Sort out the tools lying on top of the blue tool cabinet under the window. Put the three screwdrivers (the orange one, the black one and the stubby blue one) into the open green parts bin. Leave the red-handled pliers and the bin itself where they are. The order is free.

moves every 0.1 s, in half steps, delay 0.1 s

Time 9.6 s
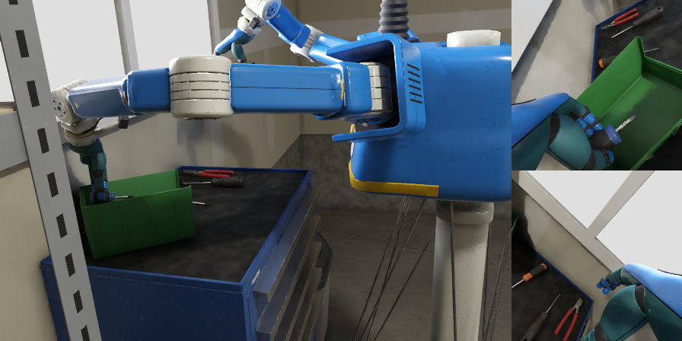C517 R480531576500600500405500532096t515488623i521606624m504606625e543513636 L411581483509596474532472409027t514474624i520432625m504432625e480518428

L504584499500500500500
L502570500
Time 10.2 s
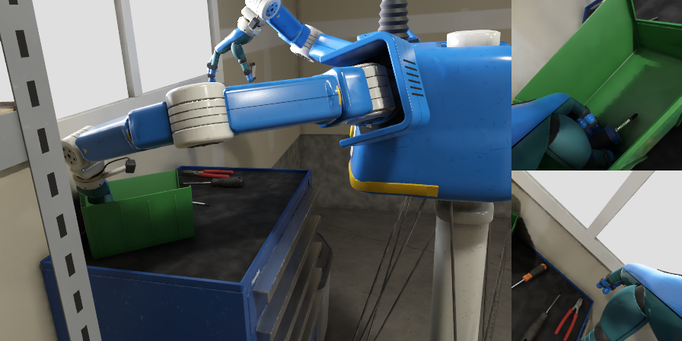C517 R480531576500600500405500532096t515488623i521606624m504606625e543513636 L411603483509596473531472409027t514474624i520432625m504432625e478528430

hold
hold
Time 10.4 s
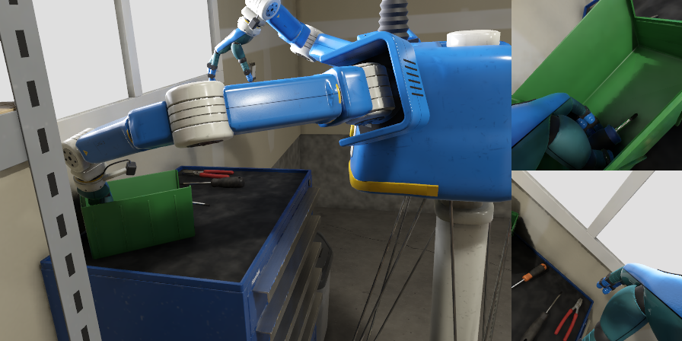C517 R480531576500600500405500532096t515488623i521606624m504606625e543513636 L411604483509596473532472409027t514474624i520432625m504431625e478528430

hold
hold
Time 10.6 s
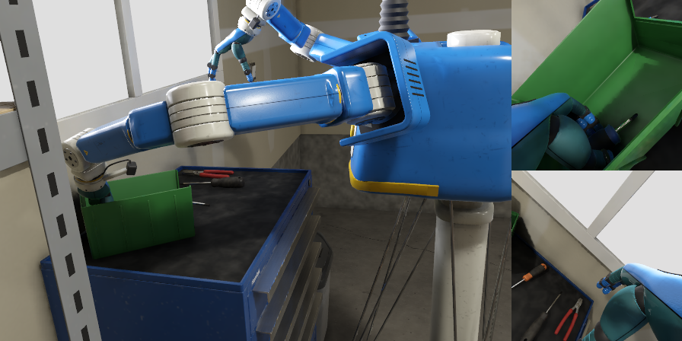C517 R480531576500600500405500532096t515488623i521606624m504606625e543513636 L411604483509596473531472409027t514474624i520432625m504431625e478528430

L502494502
L505494503
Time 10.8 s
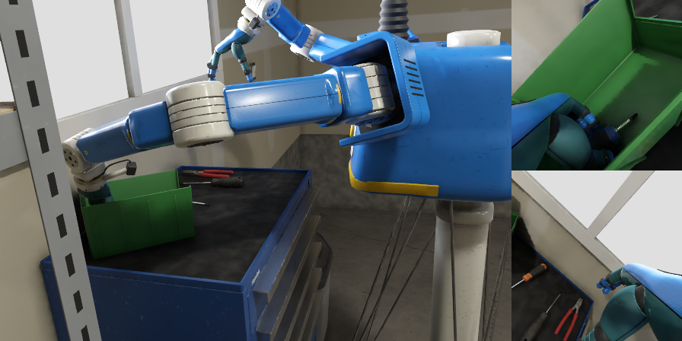C517 R480531576500600500405500532096t515488623i521606624m504606625e543513636 L411604483509596473531472409027t514474624i520432625m504431625e478528430

hold
hold
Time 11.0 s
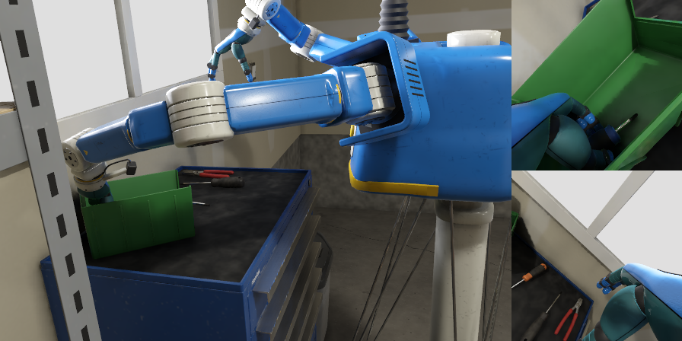C517 R480531576500600500405500532096t515488623i521606624m504606625e543513636 L411604483509596473531472409027t514474624i520432625m504431625e478528430

hold
Lt501482495i500512497m500507498
Lt501500500i500501500m500501500
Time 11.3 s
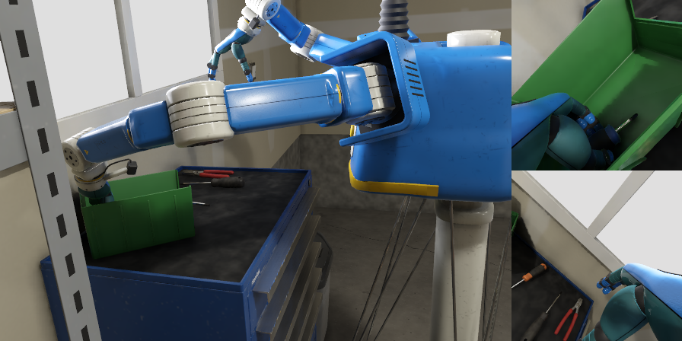C517 R480531576500600500405500532096t515488623i521606624m504606625e543513636 L411604483509596473531472409027t514474624i520432625m504431625e478528430

Lt500502500i500498500m500498500
Lt500503500i500496500m500496500
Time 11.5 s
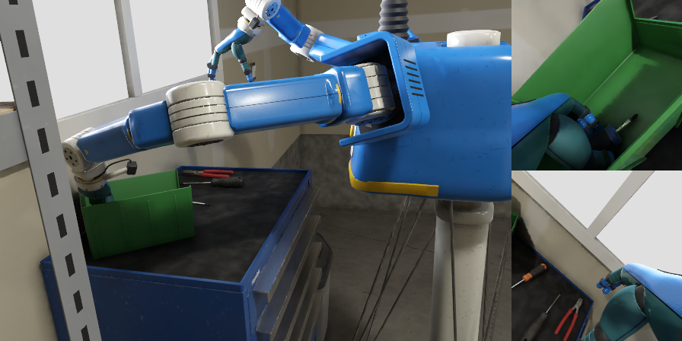C517 R480531576500600500405500532096t515488623i521606624m504606625e543513636 L411604483509596473531472409029t515476624i521432625m504431625e478528430

Lt500507500i500492500m500492500
Lt500508500i500492500m500493500
